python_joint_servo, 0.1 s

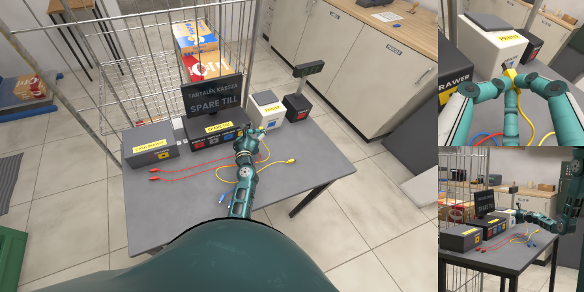R joints 4 6 89 68 -22 38, 651 -52 128, 89 -39 -22, -43 -89 -17, 7, tips 0 -8 152, 12 7 152, -12 7 152. Torso joints 680. Base. Head 11 54. Camera 101 14 765, 57 11 -81, 19 -98 0
arm.servo_j([0.076, 0.107, 1.551, 1.182, -0.382, 0.668])
arm.gripper.move(0.007)
arm.move_thumb(0.000, -0.008, 0.152)
arm.move_index(0.012, 0.007, 0.152)
arm.move_middle(-0.012, 0.007, 0.152)
torso.move(0.680)
base.move(0.000, 0.000, 0.000)
head.move(0.194, 0.949)

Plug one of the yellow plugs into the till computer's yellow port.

arm.servo_j([0.066, 0.102, 1.507, 1.089, -0.470, 0.635])
arm.gripper.move(0.000)
arm.move_thumb(0.000, -0.005, 0.150)
arm.move_index(0.004, 0.002, 0.148)
arm.move_middle(-0.005, 0.003, 0.149)
base.move(0.000, 0.000, -0.001)
head.move(0.191, 0.949)
